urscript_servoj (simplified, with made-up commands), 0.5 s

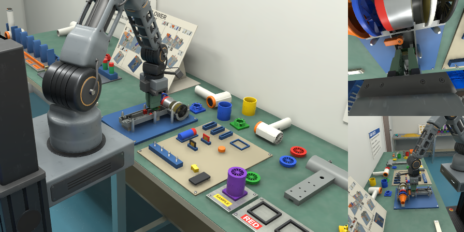R joints -16 36 113 0 31 22, 462 118 70, 0 0 -100, -11 -99 0, 13. Torso joints 538. Base. Camera -519 -899 787, 64 60 -48, 70 -72 4
servoj([-0.2843, 0.6302, 1.9678, 0.0005, 0.5437, 0.3902])
rq_move(220)
set_torso([0.538])
set_base([0.000, 0.000, 0.0000])

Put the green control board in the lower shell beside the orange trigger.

servoj([-0.2817, 0.6607, 1.9617, 0.0003, 0.5193, 0.3877])
rq_move(228)
